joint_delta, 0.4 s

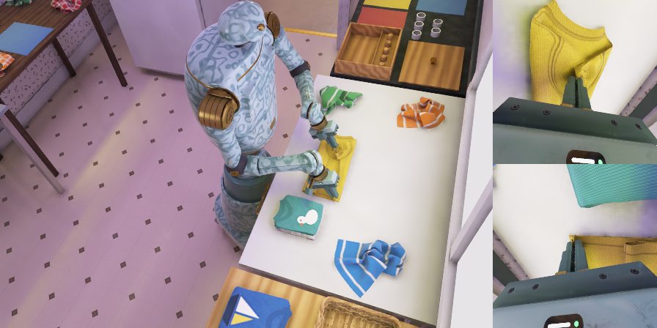R joints 3 -4 -12 107 143 93 73, 451 -162 825, 49 0 -87, -87 0 -49, 4. L joints 24 23 -63 114 34 -106 9, 388 78 836, 50 -1 -87, 87 0 50, 2. Torso joints 385. Base. Camera 620 -1105 2279, -30 54 -79, 93 36 -11

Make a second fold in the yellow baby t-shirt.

R499508493499505494512501 L499501495497489510500503 B500500500
